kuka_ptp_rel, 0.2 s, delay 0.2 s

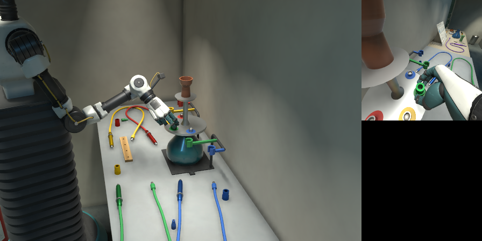R joints 18 5 94 -35 -84 102, 525 -377 219, 54 -5 -84, -10 -99 -1, 27, tips 15 25 124, 25 65 126, 6 68 125, -10 42 56, -22 42 51. Torso joints 432. Base. Camera -152 -1603 922, 45 77 -44, 87 -50 1

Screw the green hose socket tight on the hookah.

PTP_REL {A1 -3.85, A2 10.28, A3 2.87, A4 19.74, A5 7.92, A6 -11.20}
GRIP(27.8)
SET_index({index_x -1.0, index_y 2.0, index_z 0.0})
SET_ring({ring_x 0.1, ring_y -2.0, ring_z 6.2})
SET_little({little_x -0.4, little_y -2.0, little_z 5.0})
